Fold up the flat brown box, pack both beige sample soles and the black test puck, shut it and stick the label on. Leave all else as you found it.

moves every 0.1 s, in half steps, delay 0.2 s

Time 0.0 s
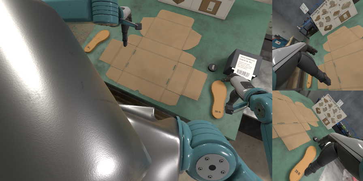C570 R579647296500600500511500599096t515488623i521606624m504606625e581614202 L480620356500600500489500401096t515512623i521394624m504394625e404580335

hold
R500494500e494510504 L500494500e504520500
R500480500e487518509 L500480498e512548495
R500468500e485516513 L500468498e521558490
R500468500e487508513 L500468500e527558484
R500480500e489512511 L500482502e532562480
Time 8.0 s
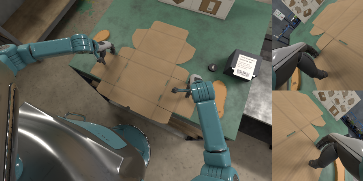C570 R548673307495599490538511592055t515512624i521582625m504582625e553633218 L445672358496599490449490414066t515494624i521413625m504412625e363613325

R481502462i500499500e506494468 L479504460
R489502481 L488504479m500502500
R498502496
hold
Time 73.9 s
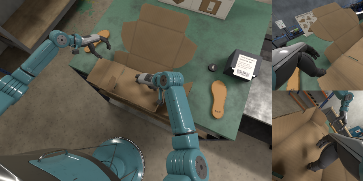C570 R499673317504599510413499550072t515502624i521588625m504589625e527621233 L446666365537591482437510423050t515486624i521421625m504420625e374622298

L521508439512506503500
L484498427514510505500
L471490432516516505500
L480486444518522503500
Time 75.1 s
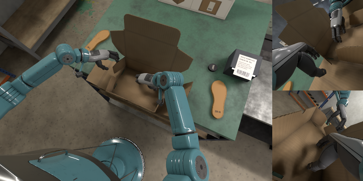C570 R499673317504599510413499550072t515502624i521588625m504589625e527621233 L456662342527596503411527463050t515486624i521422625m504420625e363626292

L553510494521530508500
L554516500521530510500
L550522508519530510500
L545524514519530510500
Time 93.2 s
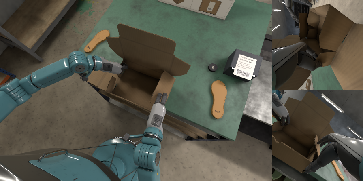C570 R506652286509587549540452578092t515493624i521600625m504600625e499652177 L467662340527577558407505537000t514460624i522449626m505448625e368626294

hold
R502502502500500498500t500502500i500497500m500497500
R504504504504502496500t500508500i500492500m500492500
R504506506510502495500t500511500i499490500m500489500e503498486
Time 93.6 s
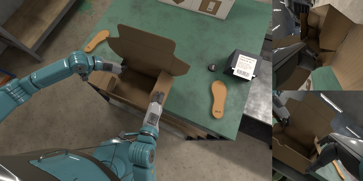C570 R506652286509586549540451577092t515493624i522600626m504600625e499652177 L467662340527577558407505537000t514460624i522449626m505448625e368626294

R501506508515502493500t500504500i499499500m500499500e507498485
R501506508515502493500t500515501i499491501m500495500e503498484
R501506510515504493500t501525499i500484500m500492499e497498488
R503506510515504493500t501518500i500487500m500493500e495498490
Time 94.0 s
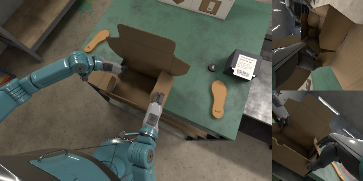C570 R506653287514582556539444573077t515502625i521594626m504593625e500652174 L467662340527577558407505537000t514460624i522449626m505448625e368626294

R503506508515502493500t501507499m500495500e493500489
R501504508513502493500t500502499i500495499m500492500e491500491
Rt500500499
R500502506502500498500t501502499m500494500
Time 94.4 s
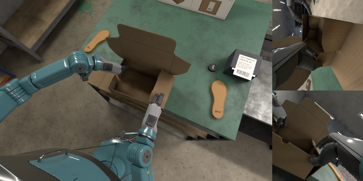C570 R507654289519575564538434565050t515518625i520581626m504584625e498652172 L467662340527577558407505537000t514460624i522449626m505448625e368626294

Rt502504500i501496500m500496500
Rt502505500m500497500
Rt502504500
Rt502502500
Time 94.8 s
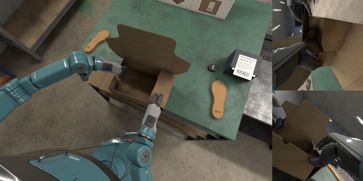C570 R507654289521573565537432564044t514518624i521577625m504576625e498652172 L467662340527577558407505537000t514460624i522449626m505448625e368626294

Rt501501500i500499500
R500502504496492498500t501500500
R498500506489480493500i499500500
R497502508483474489500t501499500
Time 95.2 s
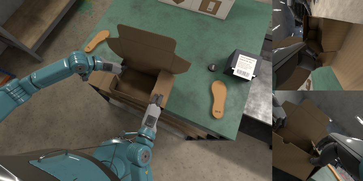C570 R507654289520573565537433564042t515519624i521576626m504575625e500652172 L467662340527577558407505537000t514460624i522449626m505448625e368626294

R498504506481472486500
R498506506481472486500t501501500i500499500m500499500
R498508506479472486500
R497508508479472488500t500501500
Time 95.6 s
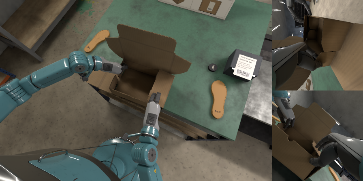C570 R506654290515579560518439577043t515518624i520577626m504575625e517647175 L467662340527577558407505537000t514460624i522449626m505448625e368626294

R495508508479472490500
R495512508479472490500
R493516508477472490500i501499500
R497516508474476494500
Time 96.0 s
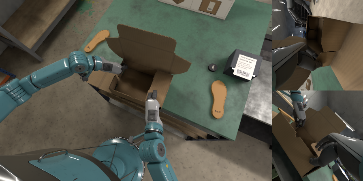C570 R505656291511586550496450587042t516519624i520576626m504574625e532640182 L467662340527577558407505537000t514460624i522449626m505448625e368626294

R502514506472480498500
R504514506470484502500
R504514506467486507500
R505512508465488509500
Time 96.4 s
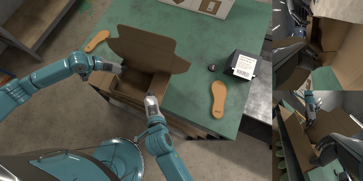C570 R504659291508594532479470593042t516519624i521576626m504574625e540633190 L467662340527577558407505537000t514460624i522449626m505448625e368626294

R507510511465490509500
R505506508473494506500
hold
hold
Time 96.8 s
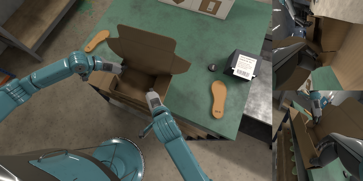C570 R504661291501599512473488596042t516518624i521576626m504574625e544627200 L467662340527577558407505537000t514460624i522449626m505448625e368626294

R500512506488504503500
R497520508479508506500
R497516508484508505500
hold
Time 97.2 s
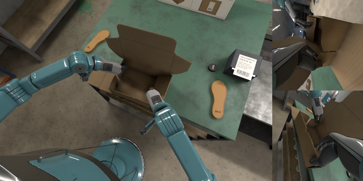C570 R504662292499600504474496597042t516518624i521576626m504575625e543627204 L467662340527577558407505537000t514460624i522449626m505448625e368626294

hold
R506512502494500500500
R510518503488500501500t499487500i500512500m500514500
R514518501486502503500t499501500i500500499m500500501
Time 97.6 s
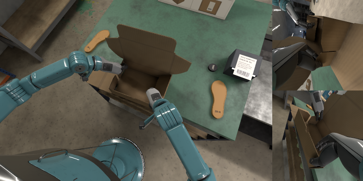C570 R504663292498600499477500597042t516518624i521576626m505575625e542627205 L467662340527577558407505537000t514460624i522449626m505448625e368626294

R516514499490504503500t500489500i500510499m499512500
R512508499494504502500t500498500i500501500m499501500
Rt500491499i500508500m499508499
R504502502t500495500m499506500
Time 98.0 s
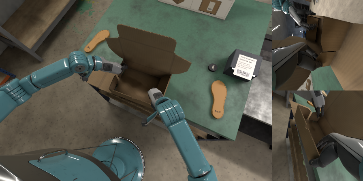C570 R506666291496600491478508597057t515512625i521583625m505583625e542627206 L467662340527577558407505537000t514460624i522449626m505448625e368626294

Rm499506500
R502502502
hold
hold
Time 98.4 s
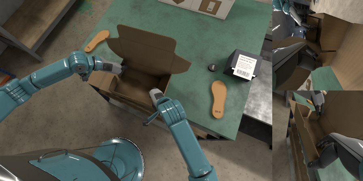C570 R507666291496599491479508597069t515505624i521588625m504591625e542626206 L467662340527577558407505537000t514460624i522449626m505448625e368626294

R506502502502488500500
R512504503504474500500m500499500
R516506503506468500500
R516506503506468500500m500498500
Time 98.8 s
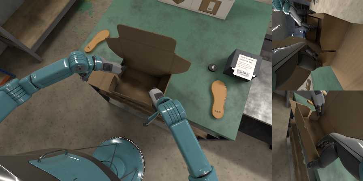C570 R507666291497600492473507596070t515505625i521588625m504592625e543625206 L467662340527577558407505537000t514460624i522449626m505448625e368626294

R516504503506468500500
R516504505508468499500m500498500
R518506503508468499500m500497500
R518506503508468499500
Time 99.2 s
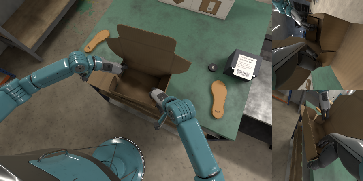C570 R510667292498600496451503587070t515505625i521588625m504591625e545623206 L467662340527577558407505537000t514460624i522449626m505448625e368626294

R518506503508470499500
R516504505508472499500m499496501
R510504503506482500500
R506502502
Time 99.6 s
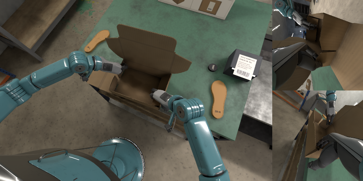C570 R514668292500600502432498573070t515505625i521588625m504591625e546622206 L467662340527577558407505537000t514460624i522449626m505448625e368626294

Rm500496500
Rm500496499
R500502502498498498500t500502500i500496500m500499499
R502502504500492498500t500504500i500494500m500500499
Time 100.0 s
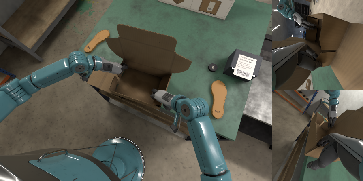C570 R515668293499600504428496569069t515505625i521588625m504590626e546622206 L467662340527577558407505537000t514460624i522449626m505448625e368626294

R501504508504486500500i500494500
R501504510506484500500t500504500i500494500
R501504512504482500500t500504500i499500500
R501502512504482500500i500501500
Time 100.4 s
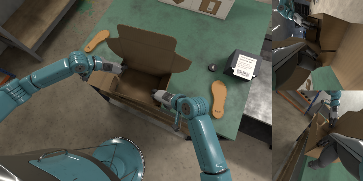C570 R515668293499600506423496564063t515508625i521583625m504590625e546622208 L467662340527577558407505537000t514460624i522449626m505448625e368626294

R499502512506482500500t500504500
R499504510506482500500t500504500
R499504510504482500500
R499502510504482498500t500504500
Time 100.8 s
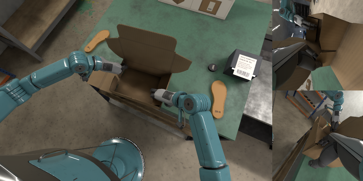C570 R514668296498599510416493553060t515512625i522584625m504590625e544622211 L467662340527577558407505537000t514460624i522449626m505448625e368626294

R499502510504482498500 Lt506467483m500510495
R499504510504484500500t500503500
R499504508504484500500t500503499
R500502506
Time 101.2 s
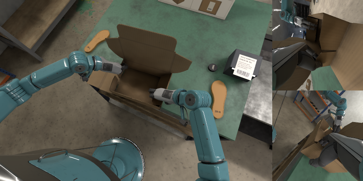C570 R514669297497599513409492541056t515516625i522584625m504590625e543621215 L467662340527577558407505537000t514460624i522449626m505448625e368626294

R500502504502496500500t500503500 L498518500
R504504502
R506504500502500502500 L498518500
R508504501t499502500
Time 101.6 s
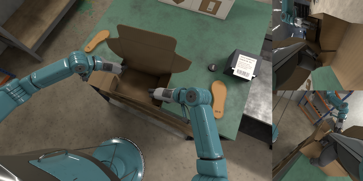C570 R514669298496599515407491535053t516519624i522584625m504590625e542621216 L467662340527577558407505537000t515460624i522449626m505448625e368626294

R508506501502500502500t499503500
R508506501502500504500
R508504501t500502500
R506504500502502502500t500502500i499499500
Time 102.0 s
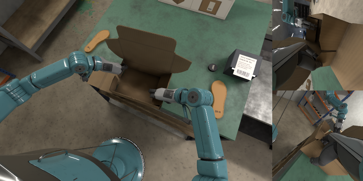C570 R515669298494598516407489535051t515522624i522585625m504590625e542622215 L467662340527577558407505537000t515460624i522449626m505448625e368626294

R506504500502502502500t500502500
R508504501502500504500t500502500
R508504501t500502500i500499500
R504504500502500502500t500502500i500499500
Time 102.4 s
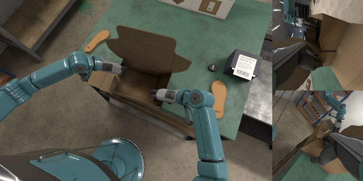C570 R516670298492598518408486536049t515524624i521586625m504590625e542622214 L467662340527577558407505537000t515460624i522449626m505448625e368626294

Rt500502500
Rt500502500
Rt500502500
Rt500502500i500499500
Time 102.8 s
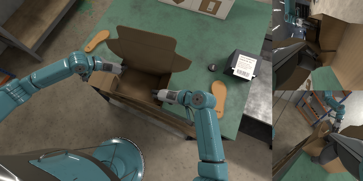C570 R517670298490598519408484535046t515527624i521587625m504590625e542622214 L467662340527577558407505537000t515460624i522449626m505448625e368626294

Rt500502500
Rt500502500
Rt500502500
Rt500502500
hold
Rt499502500
hold
R502502502
R504500506500498500500t500503498i500494500m500498500
R505500508500496500500t502516494i500485500m500493500
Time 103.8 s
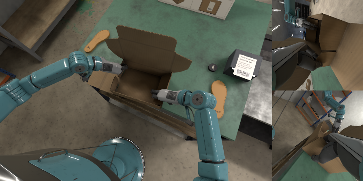C570 R517670298490598519408484535042t515531624i521587625m504590625e542622214 L467662340527577558407505537000t515460624i522449626m505448625e368626294

R506500506500496500500t503527488i500477498m500488499
Rt503529487i500479497m500489499
Rt502527487i499482496m500490498
Rt501523490i499483496m500493499
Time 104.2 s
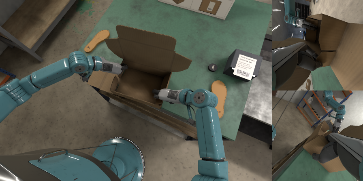C570 R518671298490598518407485533021t517541621i521575625m504579624e542622215 L467662340527577558407504537000t515460624i522449626m505448624e368626294

Ri499482496
Rt501522490m501496499
Ri499482495m501496499
Rt501521490
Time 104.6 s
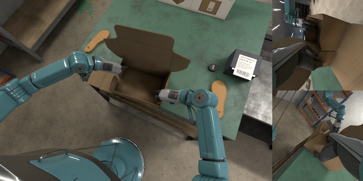C570 R518671298491598518407485533014t517545620i521573625m504574624e542622215 L467662341526577558407504537000t515460624i522449626m505448624e368626294

R493498508m500496499
hold
hold
R496502506
R498504504
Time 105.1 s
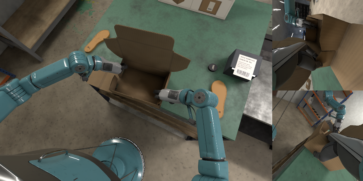C570 R518671298491598518407485533013t517545621i521572625m504574624e542622215 L467662341526577558407504536000t515460624i522449626m505448624e368626294

R498506504
R498506504500502502500
Rt501519491
hold
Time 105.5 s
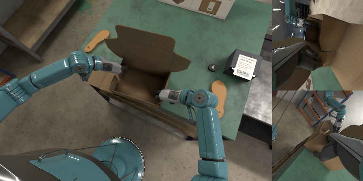C570 R519672298490598518407485534012t516546621i521572625m504574624e542622215 L467662341526577558407504537000t515460624i522449626m505448624e368626294

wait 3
Rt500518491m500496499
hold
hold
R496500504498500494500 Lt504467482
R496500506497500488500e508488505
R496500506495500486500t500519491i500481494m500494498
R496500504495500486500
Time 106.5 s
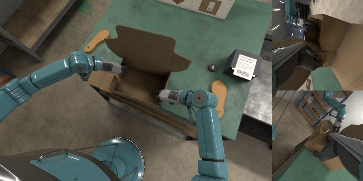C570 R519672298493598517407488534012t516546621i521572625m504573623e542621215 L467662341526577558407504537000t515460624i522449626m505448624e368626294

R496502504495500486500
R496502504495500486500
hold
R498502504
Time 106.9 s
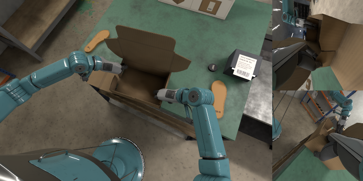C570 R519672298504599514406499535009t516547621i521570624m504571623e543619216 L467662341526577558407504537000t514460624i522449626m505448624e368626294

hold
hold
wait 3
R496504504496500494500
R496504504493500489500
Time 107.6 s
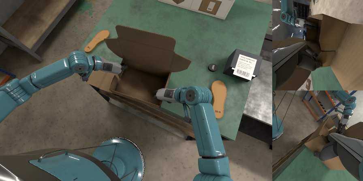C570 R519672298506599513406501535009t516547621i521570624m504571623e543619217 L467662341526577558407504537000t514460624i522449626m505448624e368626294

R496504504491498487500
R496504504491500487500
R496506504491500487500
R496506504491500487500
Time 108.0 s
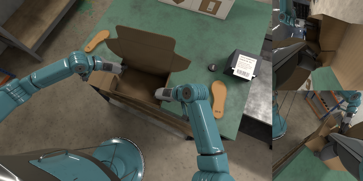C570 R519672298514599508407511534008t516547621i521569624m504570622e543617220 L467662341526577558407504537000t514460624i522449626m505448624e368626294

R496508506491500487500
R498508504491500487500
R498508504t499520491i499484496m500497500
hold
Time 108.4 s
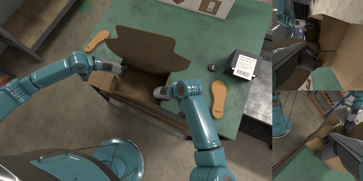C570 R519671298523597502408521534007t516546621i521568623m504569622e541616223 L467662341526577558407504537000t514460624i522449626m505448624e368626294

hold
Rt499522490i500484495m500497500
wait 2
Rt499524489i500482495m500496499
hold
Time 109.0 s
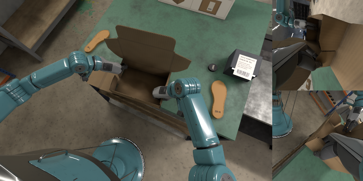C570 R519671298524597501408522534006t516546623i521567624m504568623e541615224 L467662341526577558407504537000t514460624i522449626m505448624e368626294

Lt503474489i497519491m500507497
Rt499524487i499483494 Lt501491497i499507498m500502499
Lt500501500i500499500m500499500
Lt500501500i500499500m500499500
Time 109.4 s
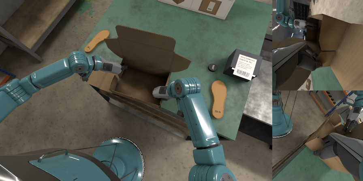C570 R519671298524597501408522534005t516547623i522566624m504567622e541615224 L467662340526577558407504537000t514461624i522449626m506448625e368626294

L500512500t501501500i500497500m500498500
Lt501501500m500498500
Lt501505500i500493500m500494500
Lt502512499i500486500m500489500
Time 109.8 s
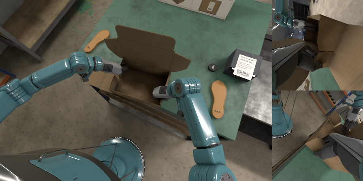C570 R519671299524597501408522534004t515547623i522566624m504567622e541615224 L467664340526578557407504537003t513463624i522446626m506446625e369626294

Lt501511500m499489501
Lt501506500i499492499
Lm499496500
hold
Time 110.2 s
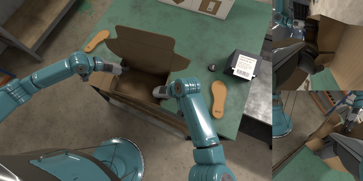C570 R519671299524597501408522534004t515547623i522566624m504567622e541615224 L467664340526578557407504537025t515474624i522433626m505434625e369626294

hold
hold
L500500500
hold
L500500502
L500498502
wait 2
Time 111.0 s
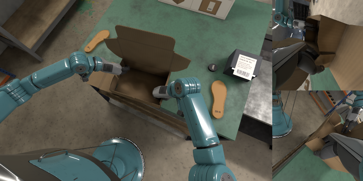C570 R519671299524597501408522534004t515547623i522566624m504567622e541615224 L467664340526578557407504537026t515474624i521432625m504433625e369626294

L500498502
L500494502
L500484500
L500458496
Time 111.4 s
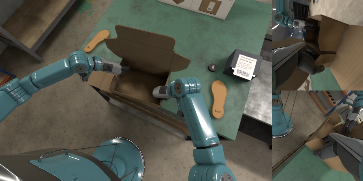C570 R519671299524597501408522534004t515547623i522566624m504567622e541615224 L467663340526578557407504537026t515474624i521432625m504433625e368626294

L500430494498500500500
L503428490490500499500
L509442487480500496500
L527460482472500496500
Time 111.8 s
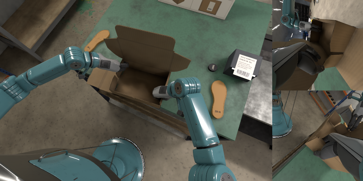C570 R519671299524597501408522534004t515547623i522566624m504567622e541615224 L467651338526580555407505537026t515474624i521432625m504433625e368622297

L546470478466500495500
L562480473462498495500
L573484470462498495500
L578490472464500495500
